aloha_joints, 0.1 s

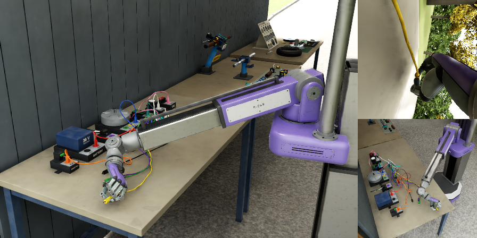R joints -26 74 298 67 -79 -166, 669 519 31, 27 76 -59, -92 38 7, 0, tips 17 35 104, 19 60 104, 7 33 74, -8 29 67, -17 31 59. Torso joints 693. Base. Camera 87 1556 805, 27 -89 -37, -95 -30 1
[-0.458, 1.285, 0.298, 1.164, -1.381, -2.905, 0.00, 0.017, 0.035, 0.104, 0.019, 0.060, 0.104, 0.007, 0.033, 0.074, -0.008, 0.029, 0.067, -0.017, 0.031, 0.059, 0.693, 0.000, 0.000, 0.000]

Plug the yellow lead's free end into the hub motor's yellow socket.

[-0.457, 1.302, 0.294, 1.158, -1.390, -2.886, 0.00, 0.017, 0.045, 0.098, 0.021, 0.051, 0.099, 0.007, 0.033, 0.071, -0.008, 0.029, 0.063, -0.017, 0.031, 0.058, 0.693, 0.000, 0.000, 0.000]
